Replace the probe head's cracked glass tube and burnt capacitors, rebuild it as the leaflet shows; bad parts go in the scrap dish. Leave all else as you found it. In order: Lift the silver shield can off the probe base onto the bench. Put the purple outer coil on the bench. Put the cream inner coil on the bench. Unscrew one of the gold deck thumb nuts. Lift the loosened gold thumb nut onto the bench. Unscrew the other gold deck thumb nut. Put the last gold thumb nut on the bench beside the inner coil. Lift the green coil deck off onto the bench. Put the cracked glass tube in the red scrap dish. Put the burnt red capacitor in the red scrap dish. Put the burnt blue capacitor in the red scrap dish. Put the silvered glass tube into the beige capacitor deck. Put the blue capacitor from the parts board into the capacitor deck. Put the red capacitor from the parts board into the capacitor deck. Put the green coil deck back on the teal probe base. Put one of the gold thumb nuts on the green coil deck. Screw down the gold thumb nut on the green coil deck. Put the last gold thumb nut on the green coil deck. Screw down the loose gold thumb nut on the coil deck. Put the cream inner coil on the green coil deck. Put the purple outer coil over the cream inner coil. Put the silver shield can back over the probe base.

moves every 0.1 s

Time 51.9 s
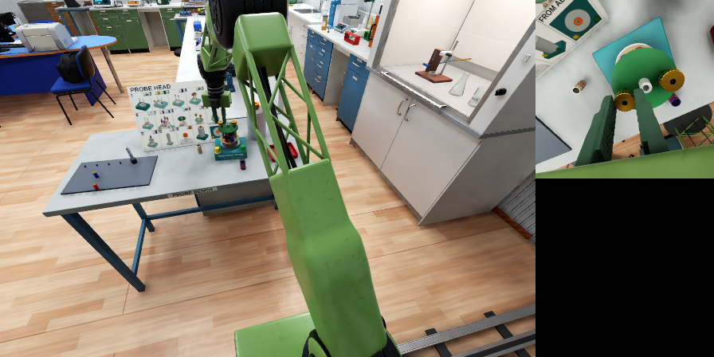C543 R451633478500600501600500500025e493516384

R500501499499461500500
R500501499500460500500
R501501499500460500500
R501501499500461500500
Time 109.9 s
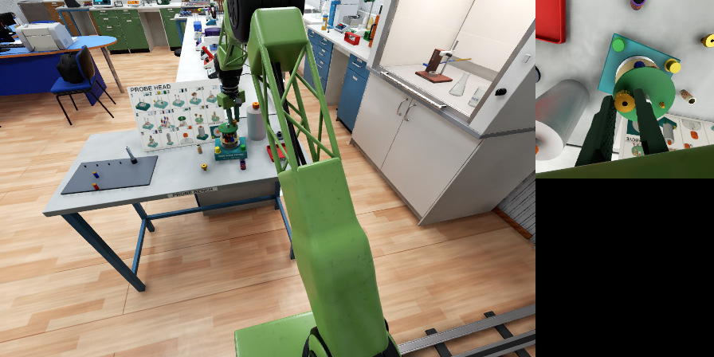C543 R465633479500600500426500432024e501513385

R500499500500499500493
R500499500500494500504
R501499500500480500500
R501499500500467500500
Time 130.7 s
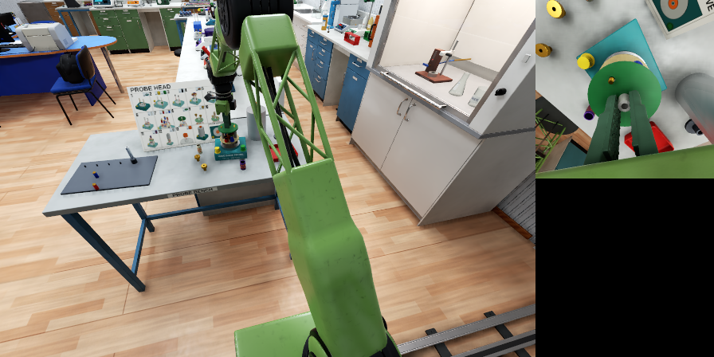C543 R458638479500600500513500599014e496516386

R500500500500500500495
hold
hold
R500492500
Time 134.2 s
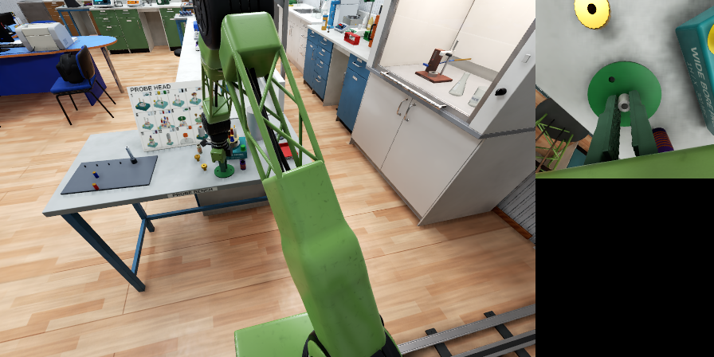C543 R454671442500600500513500599013e487515380

R500502500
R500501500500500500511
hold
hold
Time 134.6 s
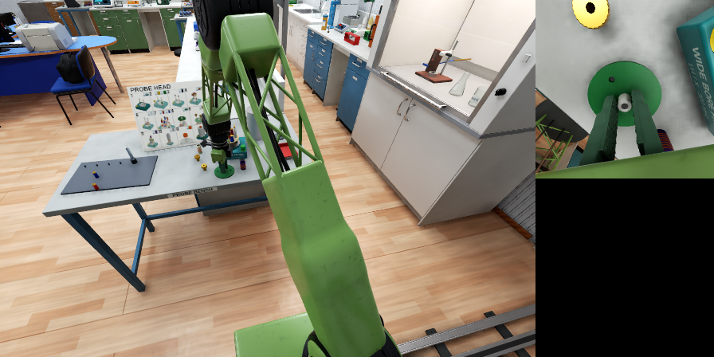C543 R454672442500600500513500599024e487515381

hold
hold
hold
R500492500
R500481500
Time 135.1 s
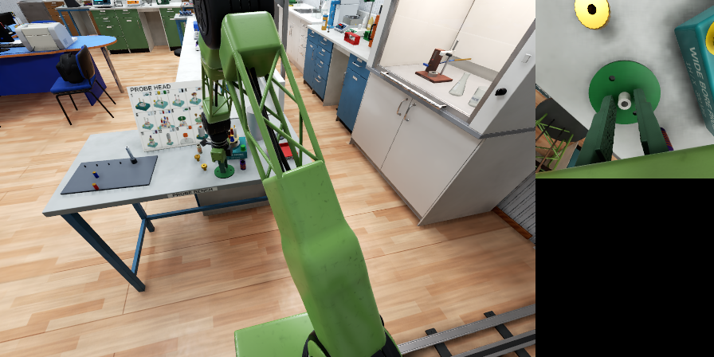C543 R455669442500600500513500599024e487515380

R500467500
R500457500
R500452500
R500452500
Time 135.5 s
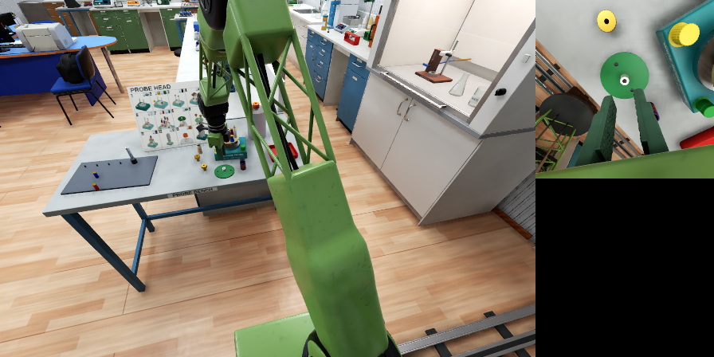C543 R454653442500600500513500599024e491505371

R500454503
R501458508
R502472523500499500500
R503486537500498500497
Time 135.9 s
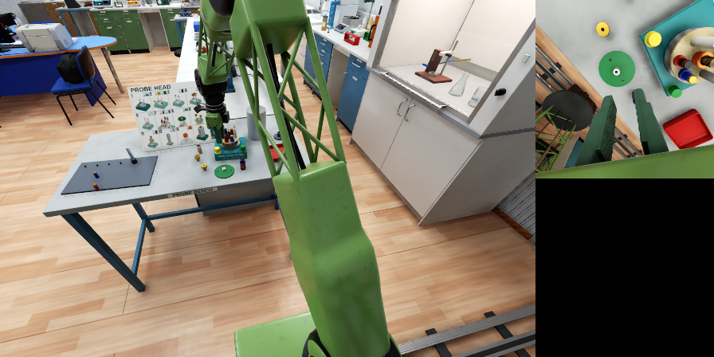C543 R455634449500600500512500599024e496500366

R504496546499498500500
R505499548500498500500
R504501546
R503501541501498500500
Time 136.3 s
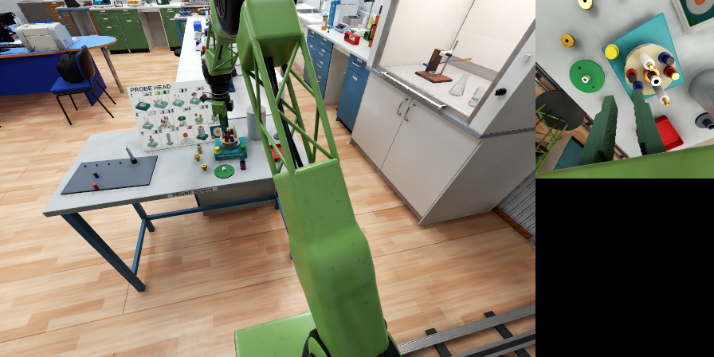C543 R457634469500600500509500600021e497509378

R503500531
R502500521500499500500
R501499513
R501501508
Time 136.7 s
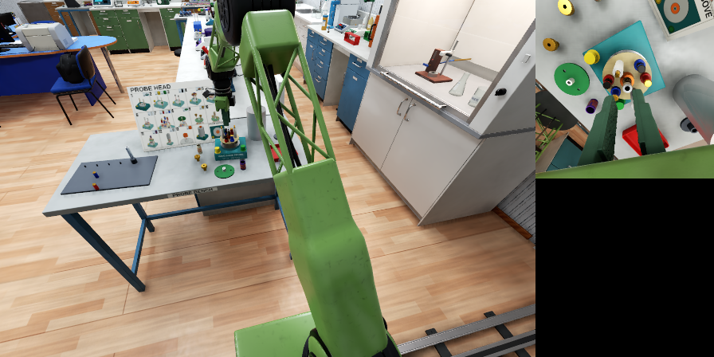C543 R458634477500600500508500600021e497514384

R501500503
hold
R500500500
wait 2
R500506500
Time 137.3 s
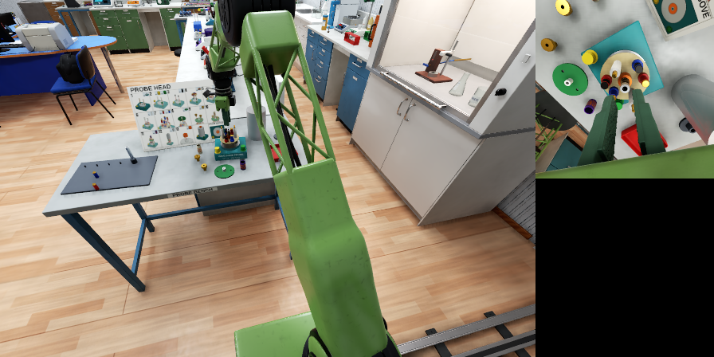C543 R458634478500600500508500600021e497515385

R500512500
R500517501
R500518501
R500517500
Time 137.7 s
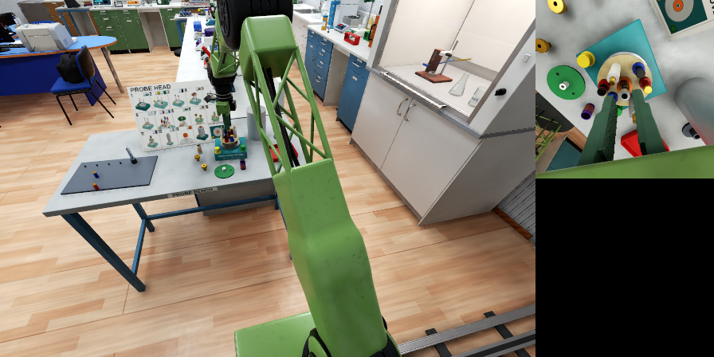C543 R458640479500600500508500600021e496517387

R500514500
R500509500
R500505500
hold
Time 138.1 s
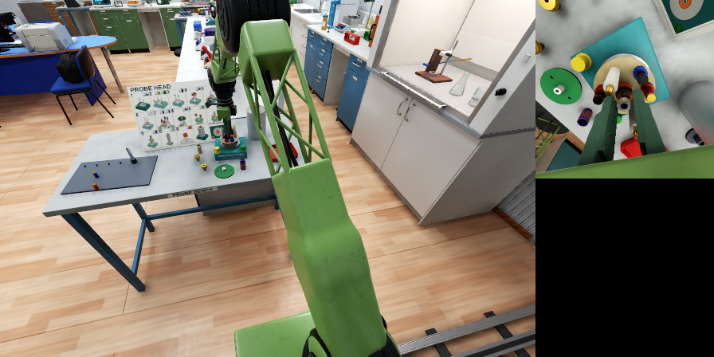C543 R458645479500600500508500600021e495519389

R500500500500500500488
hold
hold
hold
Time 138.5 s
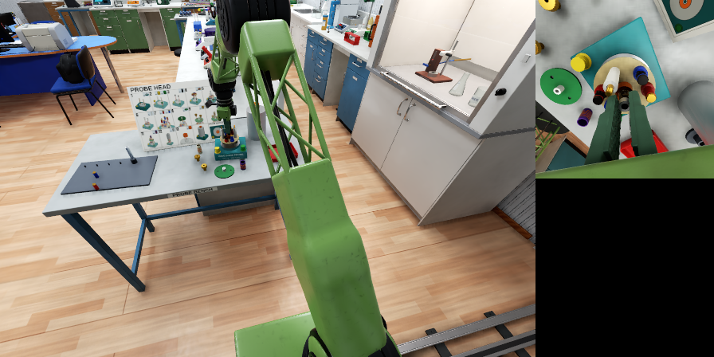C543 R458645479500600500508500600013e495519389

hold
hold
R500492500
R500483500
R500474499
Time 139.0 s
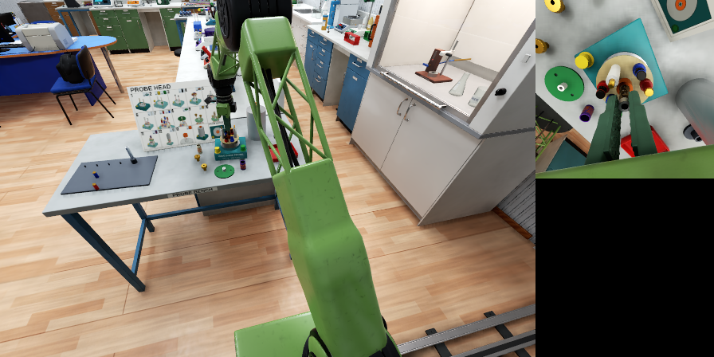C543 R458641479500600500508500600012e496518387

R500471500
R500469500
R500469500
R500467500
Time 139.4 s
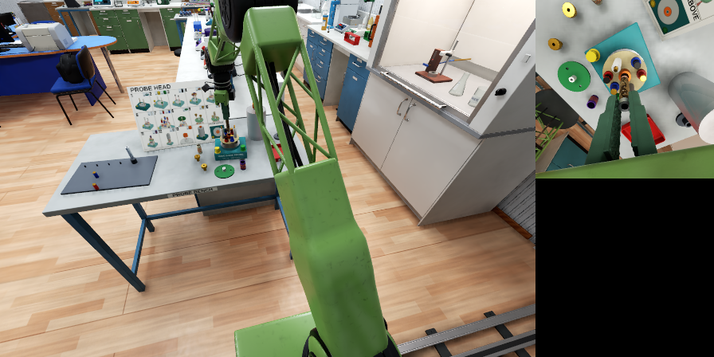C543 R458626478500600500508500600012e498513383

R502467500
R512474500500498500500
R524483501500496500500
R537497501500494500500
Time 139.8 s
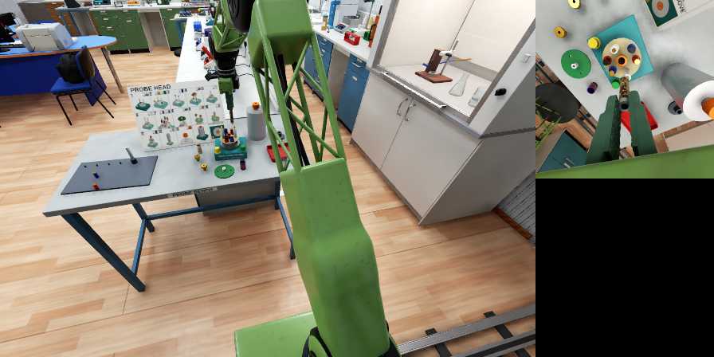C543 R465616479500600500504500600012e502508379

R545508501500493500500
R548514501500493500500
R547518501500493500500
R545520501500492499500
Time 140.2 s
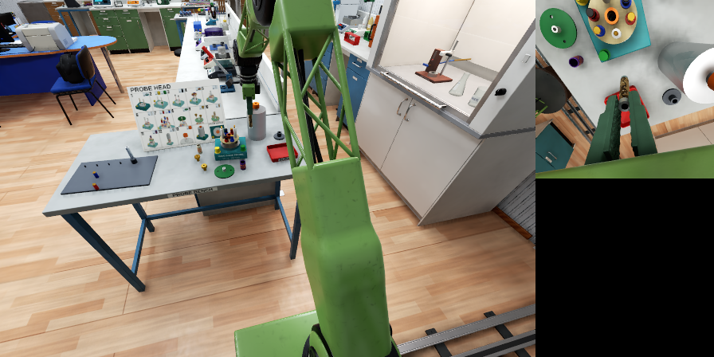C543 R486623479499600500492500600012e513506380

R546520501500492499500
R546520501500493500500
R546520501500493500500
R545519500500493500500
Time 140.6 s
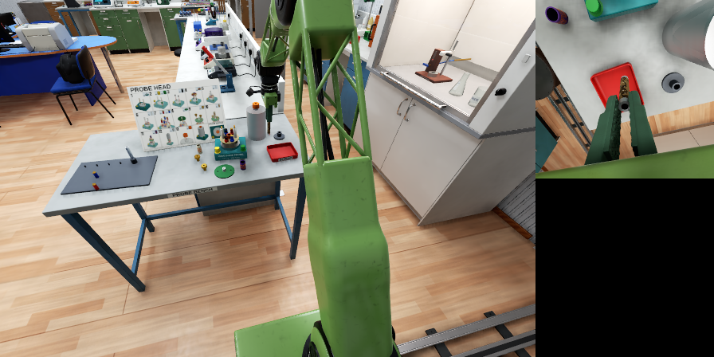C543 R506632480500600500481500598012e523506383

R542519500500493500500
R533520501500495499500
R522521501500497499500
R512520501500498500500
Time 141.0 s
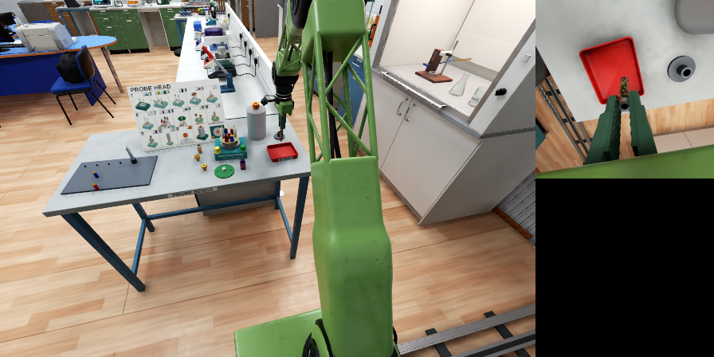C543 R519641480500600500474500597012e530509387

R506517500500499500500
R502513500
R500508500
R500503499
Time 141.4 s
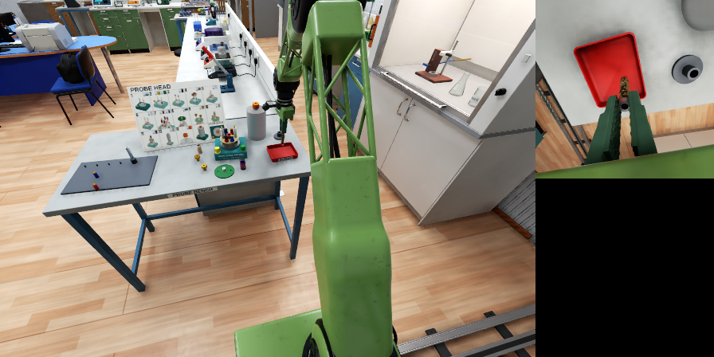C543 R520646480500600500473500596012e531511389

hold
hold
hold
hold
R501501500501500497500
